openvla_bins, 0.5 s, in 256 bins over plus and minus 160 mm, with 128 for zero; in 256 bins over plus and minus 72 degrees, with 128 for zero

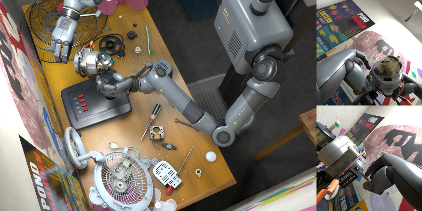R -333 -172 1121, -25 75 61, -18 59 -79, 16, tips 16 30 124, 25 63 125, 6 63 125, -13 40 66. L -221 -110 1133, -87 -45 -19, 21 -71 67, 6, tips 17 -30 107, 25 -62 109, 6 -44 74, -13 -40 66. Base. Camera 1384, 4 -38 -93

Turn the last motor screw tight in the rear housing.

128 128 128 128 128 128 0 128 135 128 128 125 128 128 122 128 128 128 128 128 128 128 128 128 128 17 128 128 128 128 128 128 128 128 128 128 128 128 128 128 128
